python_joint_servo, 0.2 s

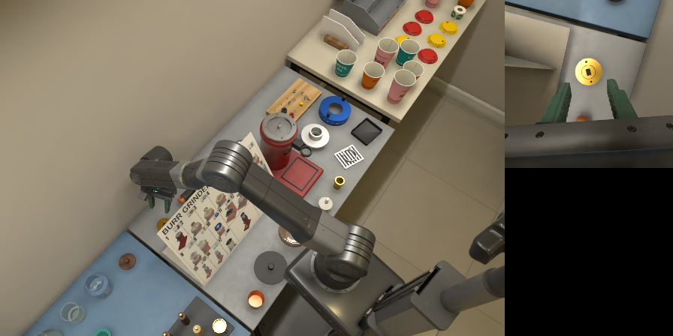R joints -25 64 58 21 61 -104, 625 279 142, -15 28 -95, 88 48 0, 46. Torso joints 532. Base. Camera 37 448 1450, 32 -35 -88, -69 -73 3
arm.servo_j([-0.442, 1.115, 1.006, 0.367, 1.072, -1.812])
arm.gripper.move(0.046)
torso.move(0.532)
base.move(0.000, 0.000, 0.000)

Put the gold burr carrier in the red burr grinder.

arm.servo_j([-0.444, 1.199, 0.954, 0.387, 1.085, -1.957])
